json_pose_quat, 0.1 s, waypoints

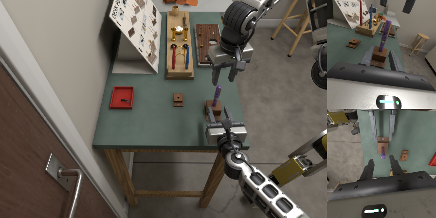R 302 -370 1021, 0 1 -100, 99 -14 0, 44. L 324 -328 919, -32 -93 -18, -95 32 0, 44. Base. Camera 660 29 1553, -22 -55 -80, -92 38 -1
{"right": {"position": [0.302, -0.370, 1.021], "rotation": [0.002, -0.755, -0.656, -0.002], "gripper": 0.044}, "left": {"position": [0.324, -0.328, 0.919], "rotation": [0.521, 0.446, -0.623, 0.375], "gripper": 0.044}, "base": [0.000, 0.000, 0.000]}

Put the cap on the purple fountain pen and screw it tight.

{"right": {"position": [0.272, -0.352, 1.071], "rotation": [-0.001, -0.755, -0.655, -0.001]}, "left": {"position": [0.335, -0.289, 0.944], "rotation": [0.521, 0.445, -0.626, 0.374]}}
